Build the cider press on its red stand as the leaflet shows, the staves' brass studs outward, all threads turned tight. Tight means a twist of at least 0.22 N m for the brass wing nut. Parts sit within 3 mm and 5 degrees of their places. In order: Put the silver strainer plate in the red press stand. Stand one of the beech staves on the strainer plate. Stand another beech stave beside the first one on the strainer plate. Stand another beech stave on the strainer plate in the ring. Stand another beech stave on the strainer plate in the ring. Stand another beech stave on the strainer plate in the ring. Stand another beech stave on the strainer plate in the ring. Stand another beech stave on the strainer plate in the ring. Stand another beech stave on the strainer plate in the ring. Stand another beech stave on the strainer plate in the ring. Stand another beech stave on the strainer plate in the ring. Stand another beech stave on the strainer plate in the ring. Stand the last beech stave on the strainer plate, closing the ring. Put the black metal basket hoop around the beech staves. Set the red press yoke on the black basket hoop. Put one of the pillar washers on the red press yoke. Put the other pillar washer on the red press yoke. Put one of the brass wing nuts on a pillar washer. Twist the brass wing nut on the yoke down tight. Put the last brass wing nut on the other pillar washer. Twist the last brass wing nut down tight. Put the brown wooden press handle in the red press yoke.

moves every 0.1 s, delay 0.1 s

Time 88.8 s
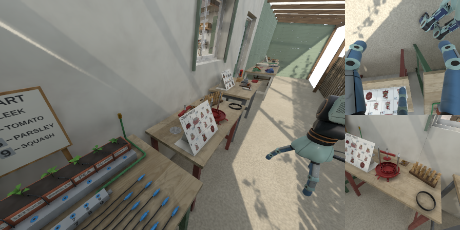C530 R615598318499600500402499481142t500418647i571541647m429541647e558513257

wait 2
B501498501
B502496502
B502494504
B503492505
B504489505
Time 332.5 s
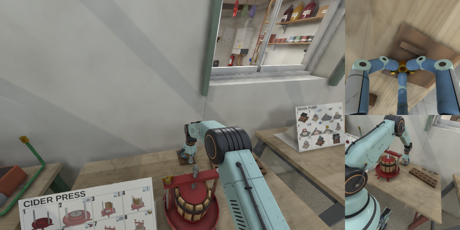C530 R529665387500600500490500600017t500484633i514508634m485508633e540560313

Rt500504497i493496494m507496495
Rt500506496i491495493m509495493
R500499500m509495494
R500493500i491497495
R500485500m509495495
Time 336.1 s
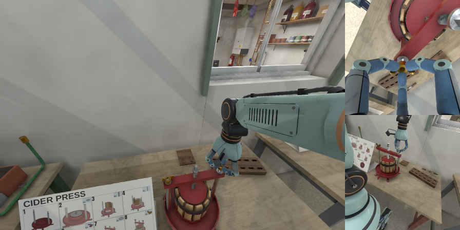C530 R548600322500600500464500593015t500484632i513507632m486508632e550510240

R500506500
R500506500
R500505500
hold
R500500500
hold
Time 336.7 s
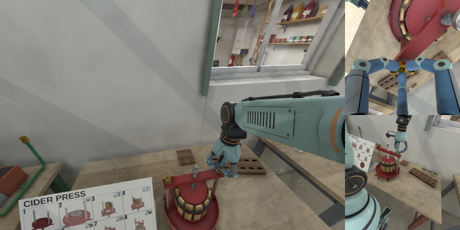C530 R548602322500600500464500593015t500485632i513507632m486508632e550510241

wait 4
R500500499501520501500
R500501499501540501500
R500501500500550500500
R500501500500555500500t500503498i490500495
R500501500500557501500
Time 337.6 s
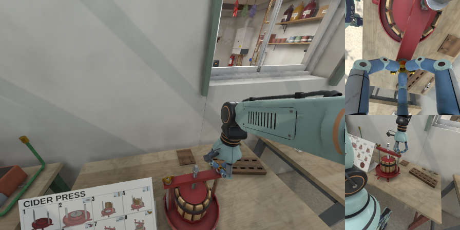C530 R548602322500600500522500597015t500485632i514507632m486508632e550510240

R500501499501556501500t500502499i493499497m507495495
R500501499500557500500t500501500i497500499m503498499
R500501499500557500500t500499500i501500500m499500500
R500501499500557501500m499500500
R500501499501556501500
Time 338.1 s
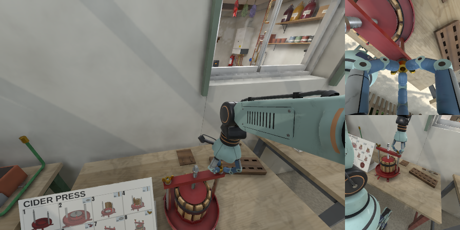C530 R548602322501600500596499529017t500484632i515506632m486509632e550510240

R501501500500556500500i498501500
R501501500500556500500
R501501499500556500500i497502500
R500500499500555501500t500494501i503506500m495503500
R500500499500547501500t500492501i504508500m494503500
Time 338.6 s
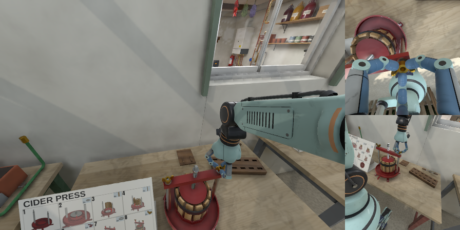C530 R548602322500600499572499431018t500483632i516505632m485509632e550510241

R500499499500536500500i505509500
R500495499500521500500t500488502i515514504m487507505
R500492499t500495501i508509502m495503502
R500494499t500492503i516512508m488507508
Rt500487510i516508511m483510511
